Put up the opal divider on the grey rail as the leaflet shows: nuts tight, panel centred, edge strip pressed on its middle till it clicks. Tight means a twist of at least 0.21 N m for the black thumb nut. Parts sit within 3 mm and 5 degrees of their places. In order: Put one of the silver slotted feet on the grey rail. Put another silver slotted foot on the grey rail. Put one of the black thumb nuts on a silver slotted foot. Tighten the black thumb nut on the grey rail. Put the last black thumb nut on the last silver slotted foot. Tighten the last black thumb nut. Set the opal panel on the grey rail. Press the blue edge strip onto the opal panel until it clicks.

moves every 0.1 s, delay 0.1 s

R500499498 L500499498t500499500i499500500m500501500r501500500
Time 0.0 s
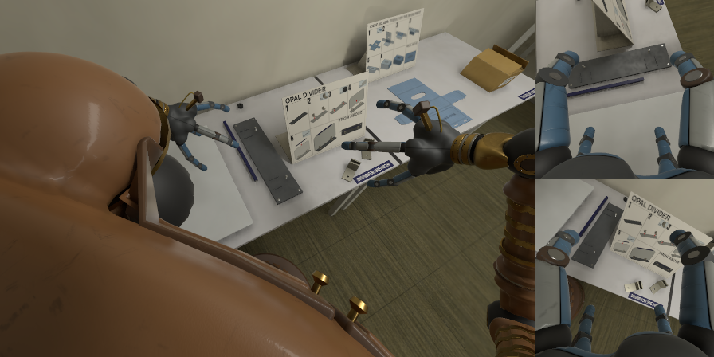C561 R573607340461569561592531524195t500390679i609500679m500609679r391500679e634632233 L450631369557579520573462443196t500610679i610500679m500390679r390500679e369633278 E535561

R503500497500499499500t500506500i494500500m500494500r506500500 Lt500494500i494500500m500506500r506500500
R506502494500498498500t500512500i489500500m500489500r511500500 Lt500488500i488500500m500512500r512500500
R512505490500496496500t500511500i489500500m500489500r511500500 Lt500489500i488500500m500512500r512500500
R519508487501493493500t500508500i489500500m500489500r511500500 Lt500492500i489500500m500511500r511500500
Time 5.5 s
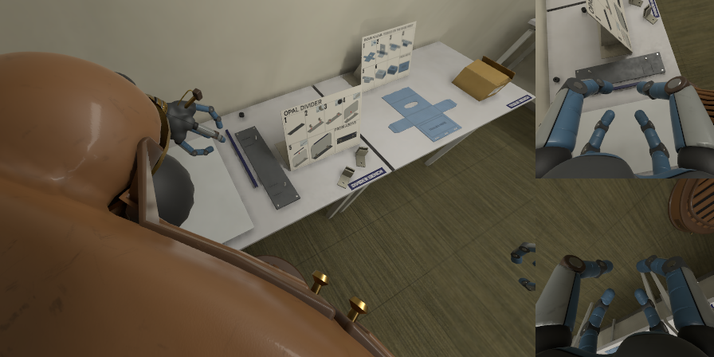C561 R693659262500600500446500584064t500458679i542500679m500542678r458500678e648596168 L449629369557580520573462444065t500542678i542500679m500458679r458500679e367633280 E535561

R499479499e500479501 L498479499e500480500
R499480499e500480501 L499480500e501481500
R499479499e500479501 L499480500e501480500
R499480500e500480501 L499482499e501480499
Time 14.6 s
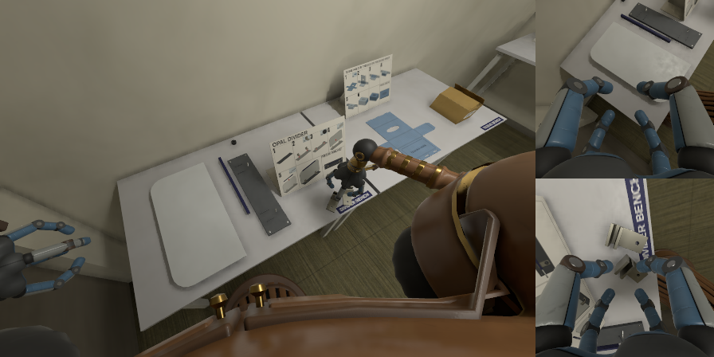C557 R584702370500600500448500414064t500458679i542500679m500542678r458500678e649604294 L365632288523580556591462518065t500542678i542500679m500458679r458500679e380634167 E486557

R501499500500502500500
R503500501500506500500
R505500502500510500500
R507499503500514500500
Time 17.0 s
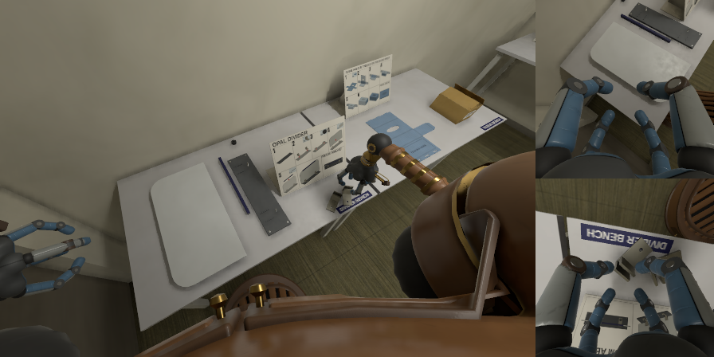C557 R600706379500600500401500512056t500462678i537500678m500538677r462500677e642621285 L365632288523579556591462518065t500542678i542500679m500458679r458500679e380634167 E486557

R499523499t500513495i481500492m500482493r518500493
R499519499t500500501i499500500m500500501r500500501
R500512499t500506498i491500497m500491497r509500497
R500507499t500492504i512500505m500511505r490500505
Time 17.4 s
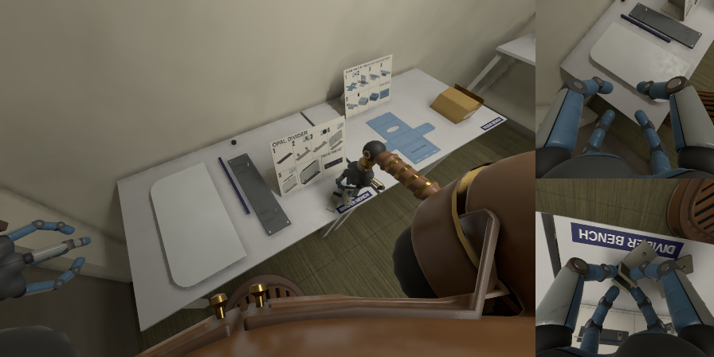C557 R600716379500600499401500512044t500467677i529500675m500531676r469500676e639625285 L365632288523580556591462518065t500542678i542500679m500458679r458500679e380634167 E486557

R500503499t500494502m500508503
Rt500494502
hold
Rm500501500
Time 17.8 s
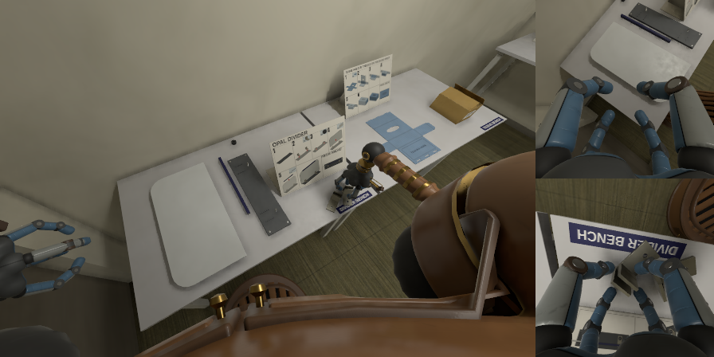C557 R600717380500600500401500512057t500462679i538500679m500539679r462500679e639626285 L365632288523579556591462518065t500542678i542500679m500458679r458500679e380634167 E486557

Rt500503500i498500500m500497500r504500500
Rt500508500i492500500m500492500r509500500
Rt500512500i488500500m500488500r513500499
Rt500512500i488500500m500488500r513500499
Rt500506500i488500500m500488500r513500500
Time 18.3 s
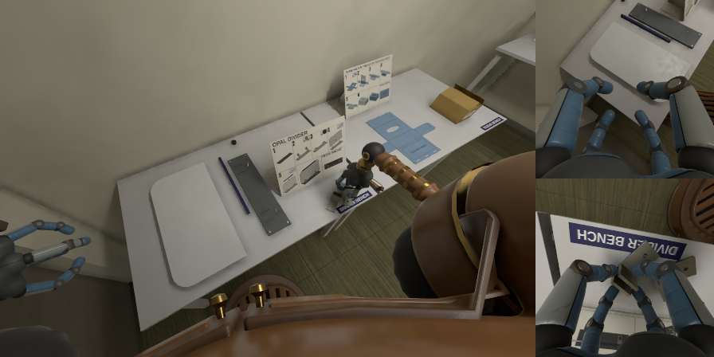C557 R600717380500600500401500512040t500471679i530500679m500530679r472500679e639626285 L365632288523579556591462518065t500542678i542500679m500458679r458500679e380634167 E486557

Rt500498499i488500500m500500499r511500500
Rt500512494i488500493m500483491r511500493
Rt500524487i477500483m500469481r522500482
Rt500525487i476500481m499467480r525500481
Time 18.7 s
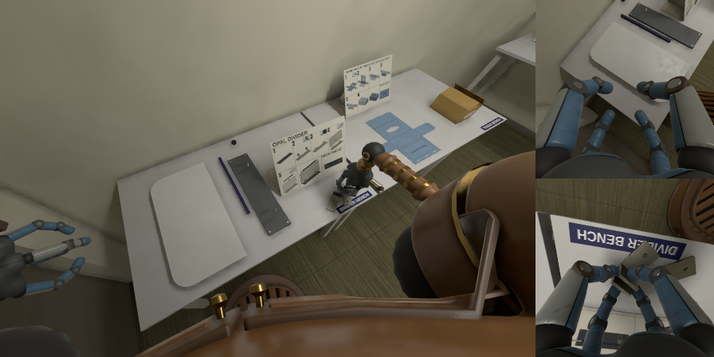C557 R600717380500600500401500512036t500472679i520500678m500528679r481500678e639626285 L365632288523579556591462518065t500542678i542500679m500458679r458500679e380634167 E486557

Rt500521489i479500486m499470483r521500486
Ri480499487
hold
Rt500521489
R500498499
R500494499
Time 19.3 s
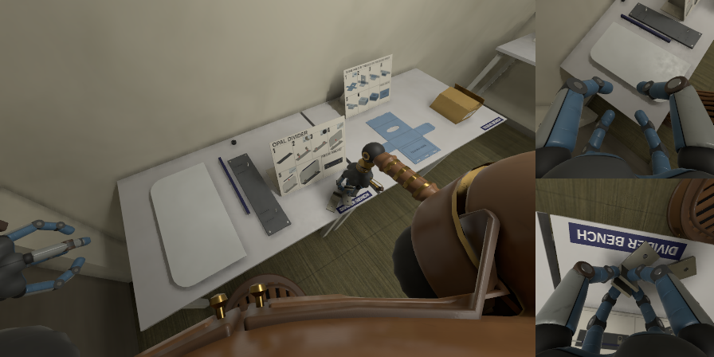C557 R600717380500600500401500512035t500473679i520500677m500528679r481500677e639626285 L365632288523580556591462518065t500542678i542500679m500458679r458500679e380634167 E486557

R499488498
R497480496500498500500
R494473494500496500500
R491465491500494500500t500524487i477499485m499466480r524499484
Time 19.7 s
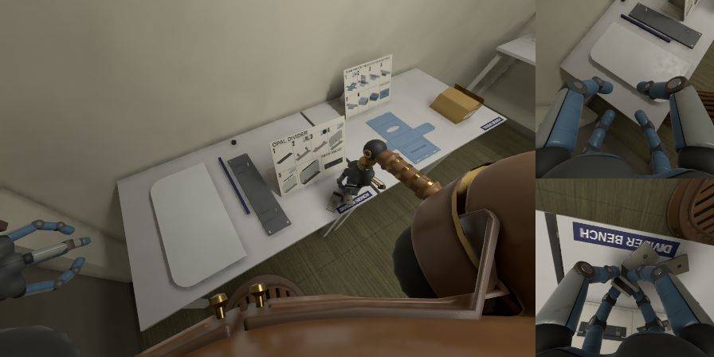C557 R599711379500600500401500510035t500473679i520500677m500528679r481500677e640624285 L365632288523580556591462518065t500542678i542500679m500458679r458500679e380634167 E486557

R487458489500492500500t500527485i474499482m499463477r527499482e513480500
R485454486500489500500t500529482i470499479m499460473r530499478
R483453484499488500500i471499479
R481453484499488500500t500529483r530499479
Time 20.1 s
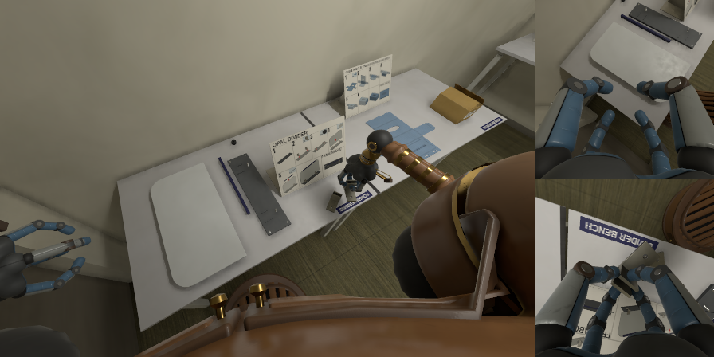C557 R593693374501600501400501496034t500474679i519500677m500528678r481500677e645617284 L365632288523579556591462518065t500542678i542500679m500458679r458500679e380634167 E486557

R481453484499487500500m499460474
R481453483499487501500
R481453483499487501500
R481454483499488500500
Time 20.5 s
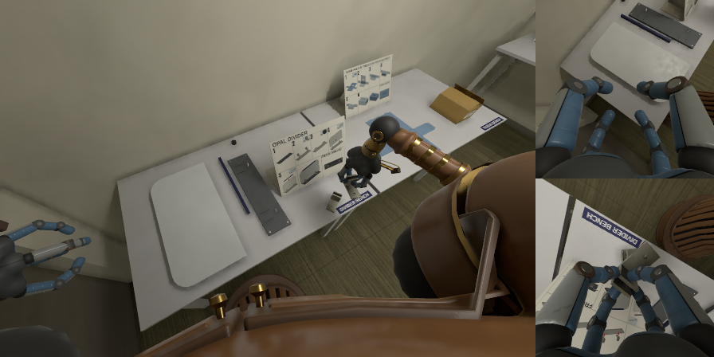C557 R585672367500600501403501478034t500474679i519500676m500528678r481500676e650608285 L365632288523579556591462518065t500542678i542500679m500458679r458500679e380634167 E486557

R479455484499488500500
R476458489499487501500
R473462494499487501500e499477529
R468467499499487500500e499460540
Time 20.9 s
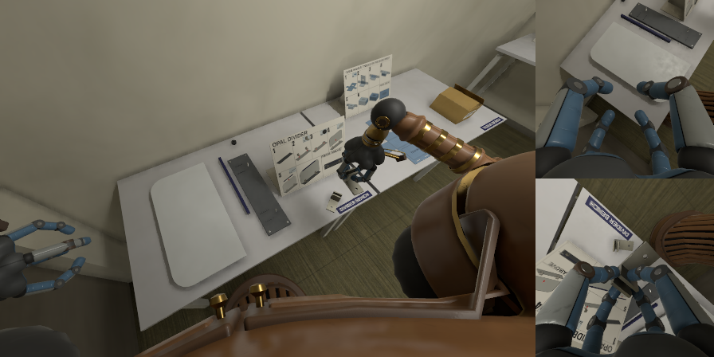C557 R574651361500600501410501457034t500474679i519500676m500528678r481500676e652596294 L365632288523579556591462518065t500542678i542500679m500458679r458500679e380634168 E486557

R464472505499487500500e494461546
R459477511499487501500t500529482i472499480m499460473e484477549
R455481515499488501500
R453483517500488500500e472487553
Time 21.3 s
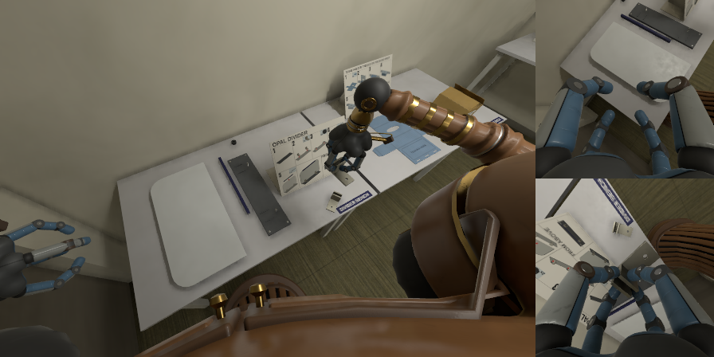C557 R559642365501600500418501442034t500474678i519500676m500528678r481500676e649585310 L365632288522580556591462518065t500542678i542500679m500458679r458500679e380634167 E486557

R453484516500487500500e471471552
R454484517500487501500i472499481r529499480e469468548
R454484517500488501500e466478544
R454485517500488501500
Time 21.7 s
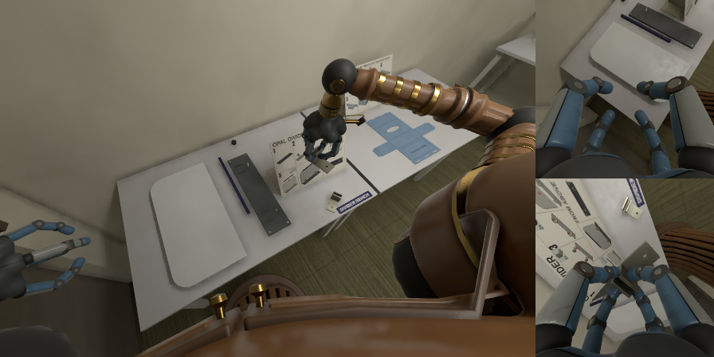C557 R539636373501600500431500428034t500474678i519500676m500528678r481500676e637575332 L365632287523580556591462518065t500542678i542500679m500458679r458500679e381634167 E486557

R454487518501488501500
R454490519501488501500
R454493520500487500500
R454494520500487500500e456493530
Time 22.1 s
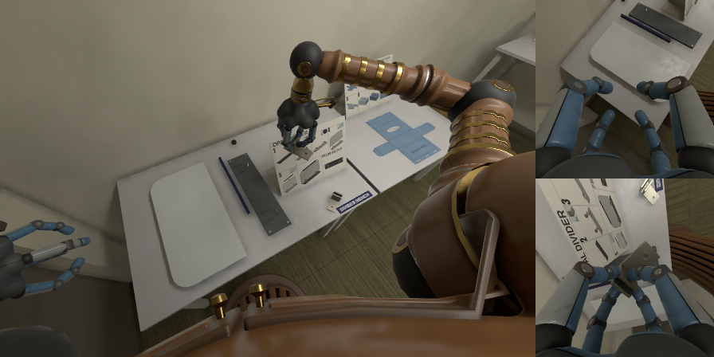C557 R518631382501600500446500416034t500474678i519500676m500528678r481500676e619570350 L365632287522580556591462518065t500542678i542500679m500458679r458500679e380634167 E486557

R454495521501488501500e457492526
R454496521501488501500
R454497521501488501500
R455498520501488501500
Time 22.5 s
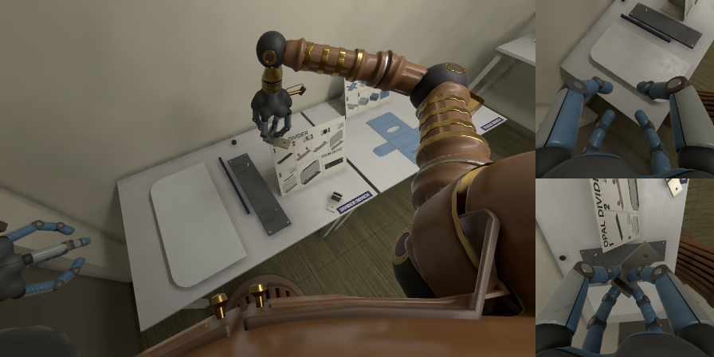C557 R497629391501600499463499407034t500474678i519500676m500528678r481500676e599568362 L365632287523580556591462518065t500542678i542500679m500458679r458500679e381634167 E486557

R458501520501487501500t500530482m498459473r528499481e457497515
R463508518502487501500e460498512
R468516516502488501500
R475525514501488501500
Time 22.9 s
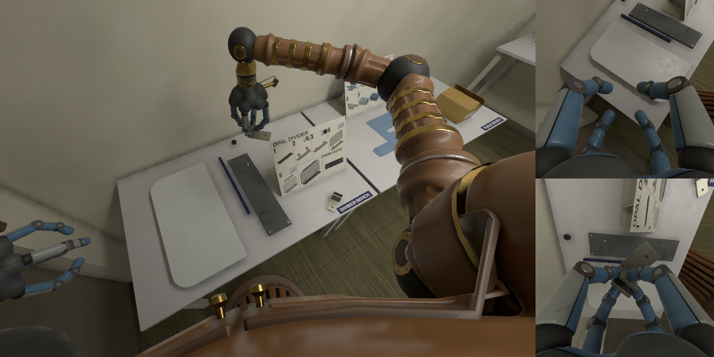C557 R477633401501600499484500401034t500474678i519500676m500528678r481500677e577568370 L366632287523580556591462518065t500542678i542500679m500458679r458500679e381634166 E486557

R481534512501488500500t500530481i473498482m499459472
R486542510501488500500
R489548508501488501500
R491550508501488501500
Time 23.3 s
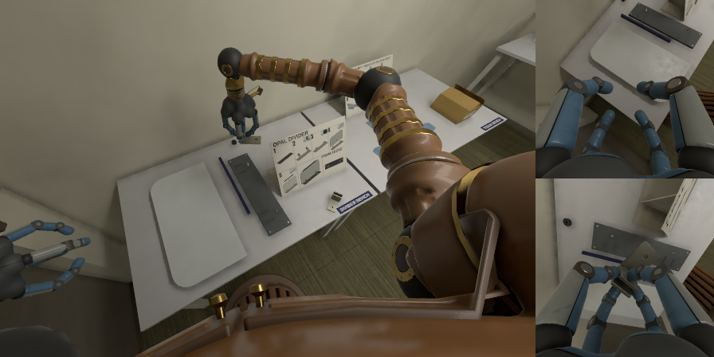C557 R470648406501600499500499400034t500474678i519500676m500528678r481500677e568574371 L366632287523580556591462518065t500542678i542500679m500458679r458500679e381634166 E486557

R491550508501487501500
R491550508502487501500
R491550507502488500500
R490549508501488500500
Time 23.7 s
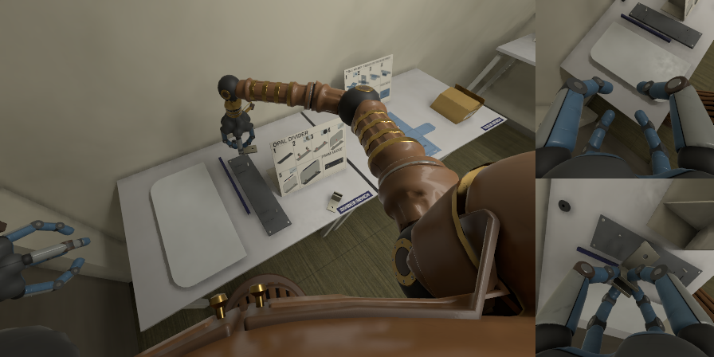C557 R464673410501600499522499402034t500474678i519500676m500528678r481500677e559589369 L366632287523580556591462518065t500542678i542500679m500458679r458500679e381634166 E486557

R490549508501488501500e477520495
R491548507501488501500e477519494
R492544507501489501500e477519493
R494537506502491501500
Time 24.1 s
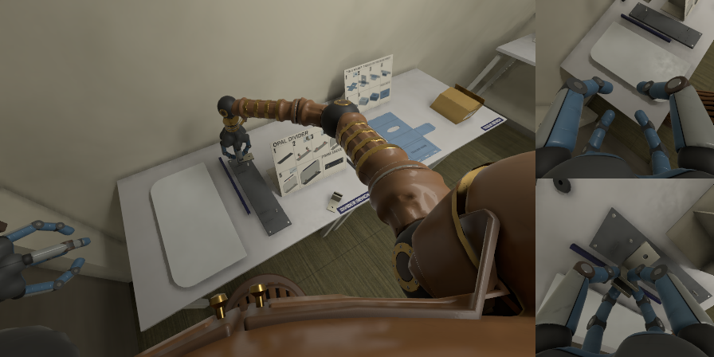C557 R459692413501600499538499407034t500474678i519500676m500528678r481500677e551595367 L366632287523580556591462518065t500542678i542500679m500458679r458500679e382634166 E486557

R496530505502493500500
R498521503501495500500i474498483m498458471r527498482
R499513502501496501500
R501505501
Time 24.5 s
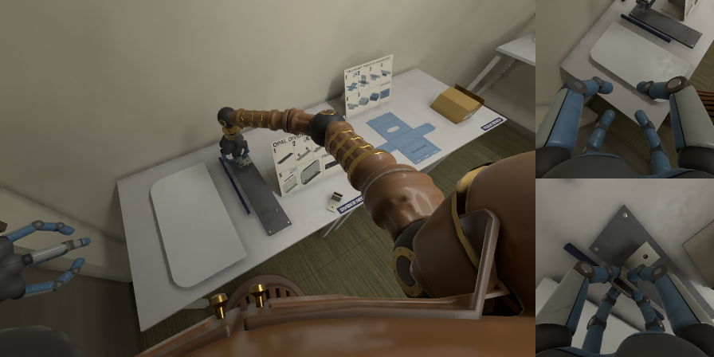C557 R457704415501600499547499412034t500474678i519500676m500528678r481500677e542602364 L366632287523579556591461518065t500542678i542500679m500458679r458500679e382634166 E486557

hold
hold
hold
hold
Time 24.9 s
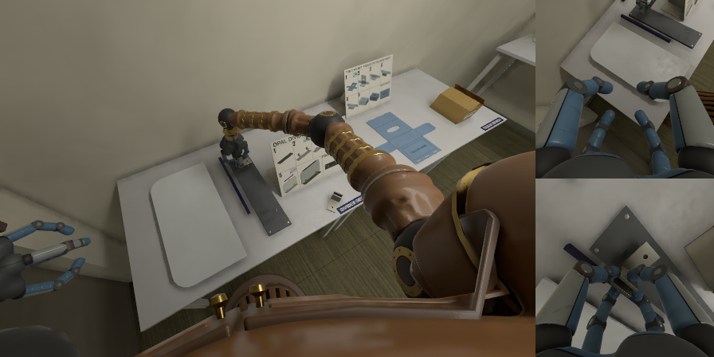C557 R457705415500600500548500412034t500474678i519500676m500528678r481500677e542602364 L366632287523579556591461518065t500542678i542500679m500458679r458500679e382634166 E486557

hold
hold
R502498499
R503498499
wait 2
R501499499t500531480i475498484r527499483
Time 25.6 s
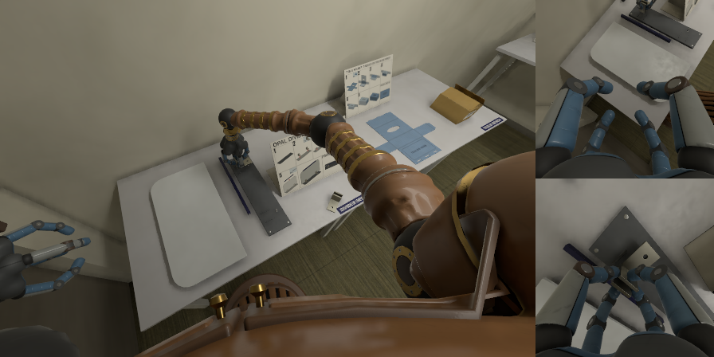C557 R457705415500600500548500412034t500474678i519500676m500528678r481500677e543602364 L366632287523579556591461518065t500542678i542500679m500458679r458500679e382634166 E486557

hold
R501500499501500499500
R502502500
R502503500501500500500
R502503500501501500500
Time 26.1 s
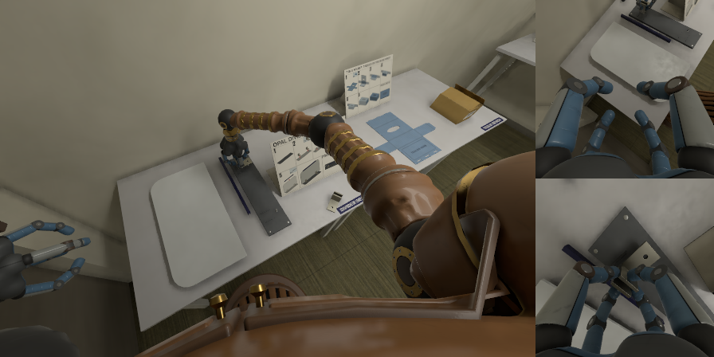C557 R457706416501600501548501412034t500474678i519500677m500528678r481500677e542603364 L366632287523579556590461518065t500542678i542500679m500458679r458500679e382634166 E486557

R501502499
R501501499501500500500
hold
hold
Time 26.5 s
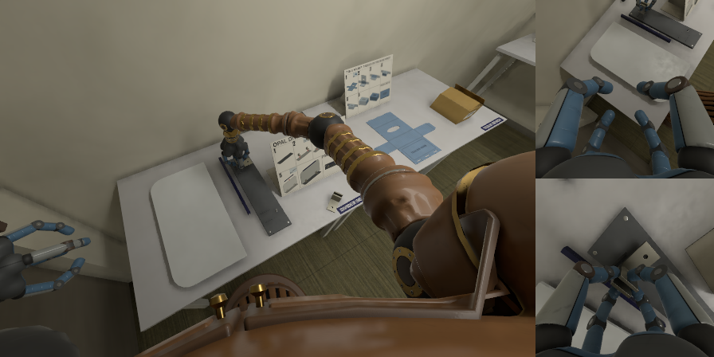C557 R457707416501600502547501412034t500474678i519500676m500528678r481500677e542604364 L366632287523579556591461518065t500542678i542500679m500458679r458500679e382634166 E486557

hold
hold
Ri476498485m499457470r526499483
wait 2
R501499499
R501500499499500501500
R502501499
R502502499
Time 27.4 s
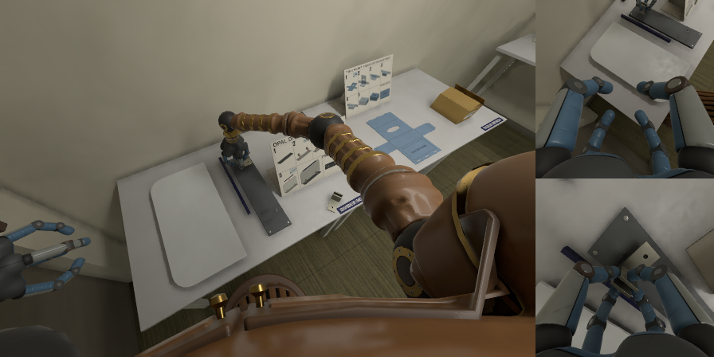C557 R457708416500600502547501412034t500474678i519500677m500528678r481500677e542604364 L366632287523579556591461518065t500542678i542500679m500458679r458500679e382634166 E486557

R501503499
R501503499
R501503499
R501503499
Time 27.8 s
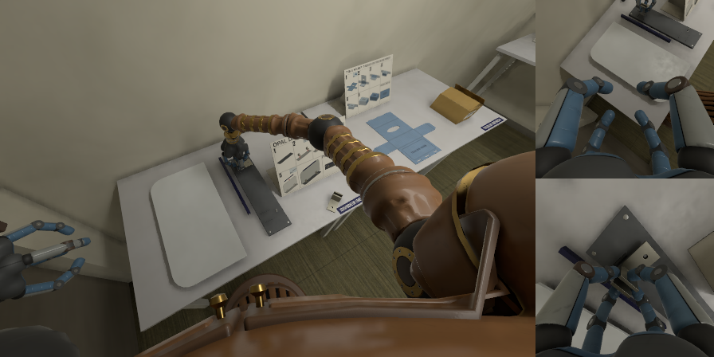C557 R457710416500600501547501412034t500474678i519500677m500528678r481500677e541605363 L366632287523579556591461518065t500542678i542500679m500458679r458500679e382634166 E486557

R501503499
R501503499
R501502499t500532479m498457469
hold
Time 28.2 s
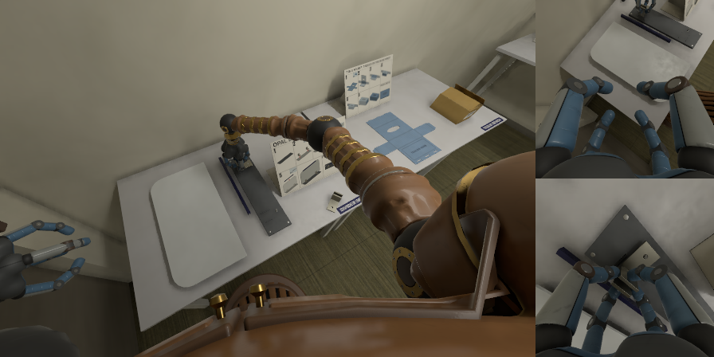C557 R457711416500600501547501412034t500474678i519500677m500528678r481500677e541606363 L366632287523579556591461518065t500542678i542500679m500458679r458500679e382634166 E486557

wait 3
R502499499i477497486r526498484
R501501499
R501502499
R501503498501500500500
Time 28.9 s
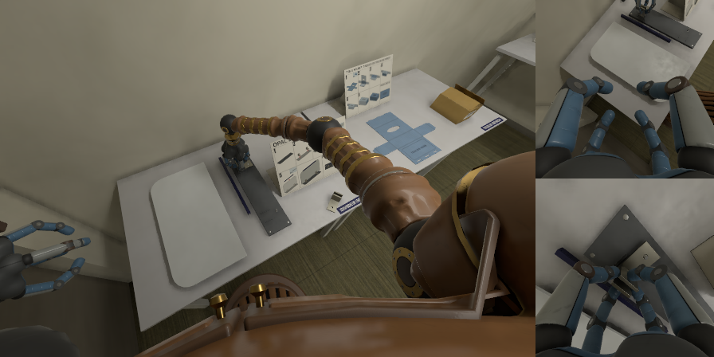C557 R457712416500600501547501412034t500474678i519500677m500528678r481500677e541606362 L366632287523579556591461518065t500542678i542500679m500458679r458500679e382634166 E486557

R502503499
R502503499
R501502499
R501501499e494498500
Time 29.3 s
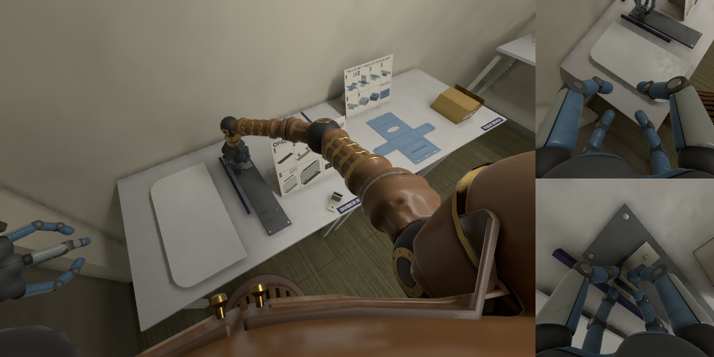C557 R457714416500600502547502412034t500474678i519500677m500527678r481500677e540607362 L366632287523579556591461518065t500542678i542500679m500458679r458500679e382634166 E486557

hold
hold
hold
hold
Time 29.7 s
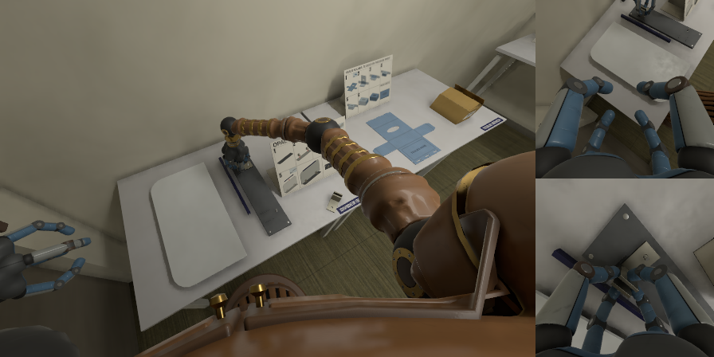C557 R457715416500600502547502412034t500474678i519500677m500527678r481500677e540607362 L366632287523579556590461518065t500542678i542500679m500458679r458500679e382634167 E486557

R501499499
hold
hold
hold
R501498499
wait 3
R501499499t500524486i484498491m499467480r518499490
Rt500507497i495499498m500490496r506500498
Rt500499500i501500500m500501500r499500500
Rt500499500
